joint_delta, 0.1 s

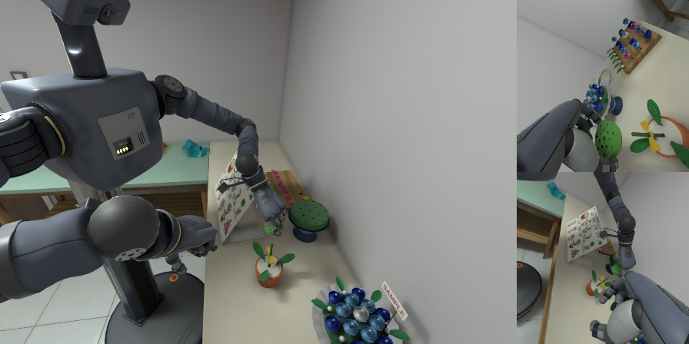R joints 87 62 -85 112 115 -65 -45, 440 -180 404, 0 1 -100, 0 100 1, 17, tips 15 24 124, 16 69 125, 6 43 74, -10 40 66, -21 39 60. L joints 51 42 -70 115 27 -64 17, 531 113 263, 32 25 -92, -65 76 -2, 34, tips 14 -13 124, 15 -79 125, 6 -45 63, -10 -43 56, -22 -42 51. Torso joints 869. Base. Camera 664 -408 802, -30 79 -53, 92 38 5

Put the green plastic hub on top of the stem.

R500500500500500500500501t500500500i500500500m500501499r500500500l500500500 L501508482479544583415484t502477496i502522496m500500500r500500500l501501500 B500500500
